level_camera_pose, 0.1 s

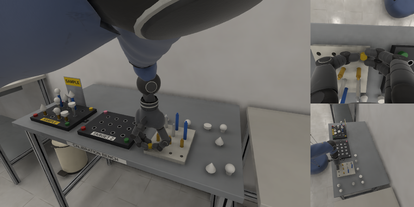R -27 442 501, -1 100 1, -91 -1 42, 9, tips 0 -17 158, 15 15 160, -15 15 160. Base. Camera 462, -1 45 89, 100 2 0
R493611375499600501409499542009t500500500i500500500m500500500 B500500500

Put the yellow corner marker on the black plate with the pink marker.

R493604377499600501409499542006t500502499i500500499m500498499
